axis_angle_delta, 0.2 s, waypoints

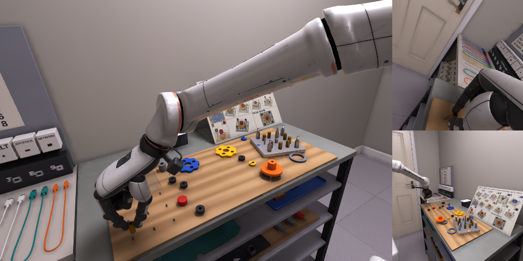R 580 329 864, 2 3 -100, 51 86 3, 0, tips 21 51 176, 23 79 178, 9 61 97, -14 57 87, -30 57 78. Base. Camera 187 414 1257, 71 -56 -42, -65 -76 -8

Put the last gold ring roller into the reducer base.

position: 0.1 -3.5 2.3; rotation: -0.02 0.00 -1.00 3.1; gripper: 0.0; thumb: 0.2 1.2 -0.4; index: 0.2 -1.1 -0.4; middle: 0.0 0.0 -0.4; ring: 0.0 0.1 -0.4; little: 0.0 0.1 -0.3
base: 0.0 0.0 0.0
